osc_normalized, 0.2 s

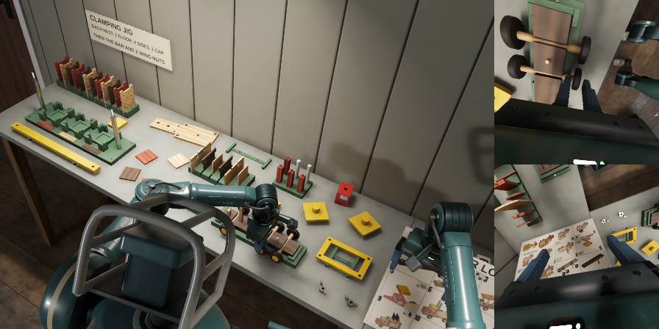R 364 -446 1118, 1 0 -100, 29 96 0, 110. L 508 -38 853, 0 1 -100, -98 19 0, 22. Base. Camera -320 -273 1983, 69 24 -68, 37 -93 4

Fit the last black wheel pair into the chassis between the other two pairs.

[0.000, 0.000, 0.000, 0.000, 0.000, 0.000, -1.00, 0.001, 0.001, 0.111, 0.000, 0.000, 0.000, 0.60, 0.000, 0.000, 0.000]
